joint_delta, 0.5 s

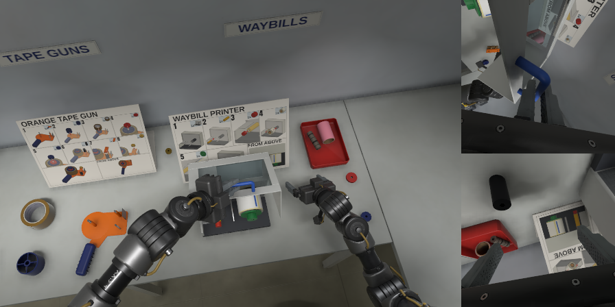R joints 13 7 -4 106 -12 -73 30, 613 -259 118, 71 0 -70, 13 98 13, 110. L joints 97 32 -90 101 -37 4 44, 603 11 406, 29 -77 -57, 74 -20 65, 10. Torso joints 875. Camera 300 134 1293, 40 -16 -90, -40 -92 -2

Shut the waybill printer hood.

R500501498499502501500500 L408590483712545349499497
